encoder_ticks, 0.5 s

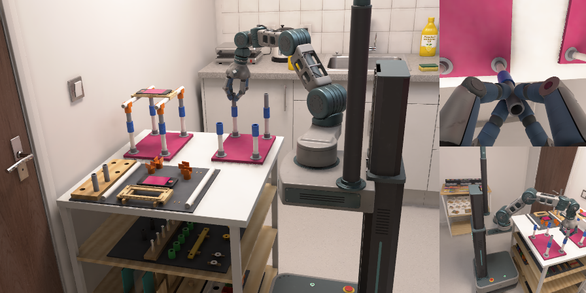R joints 97 -56 36 65 -24 68 25, 470 -442 1009, 22 0 -97, 71 -68 16, 14, tips 0 -16 156, 16 0 156, 0 16 156, -17 0 156. Torso joints 575. Base. Camera -64 1465 1578, 28 -88 -38, -96 -29 -6
3151,1407,2452,2786,1778,2824,2336,14,0,-16,156,16,0,156,0,16,156,-17,0,156,575,0,0,2048

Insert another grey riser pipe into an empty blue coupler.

3145,1415,2450,2783,1771,2830,2341,44,0,-32,157,32,0,157,0,32,157,-32,0,157,574,0,0,2048
